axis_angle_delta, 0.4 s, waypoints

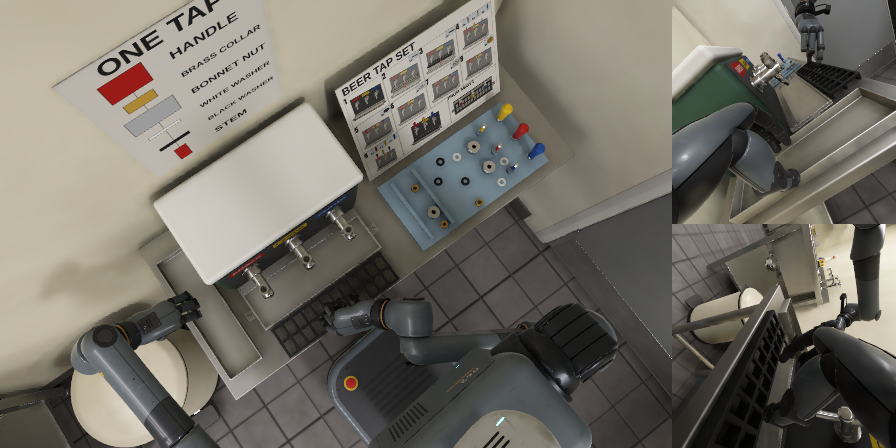R 350 7 864, 58 -3 -81, 18 98 9, 41, tips 17 7 124, 27 85 125, 6 44 75, -13 40 67. L 551 289 872, -3 -23 -97, 9 97 -23, 34, tips 17 -22 123, 26 -72 125, 6 -72 124, -15 -73 121. Base. Camera 316 44 2107, 15 -13 -98, -65 -76 0

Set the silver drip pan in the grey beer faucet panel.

right position: -0.4 0.0 -3.2; rotation: 0.68 0.36 0.63 0.9; gripper: 4.1; thumb: 0.0 0.0 0.0; index: 0.0 0.0 0.0; middle: 0.0 0.0 -0.1; ring: 0.0 0.0 0.0
left position: -0.5 -0.2 -4.1; rotation: -0.77 -0.63 0.13 0.8; gripper: 3.4; thumb: 0.0 0.0 0.0; index: 0.0 0.0 0.0; middle: 0.0 0.0 0.0; ring: 0.0 0.0 0.0
base: 0.0 0.0 0.0
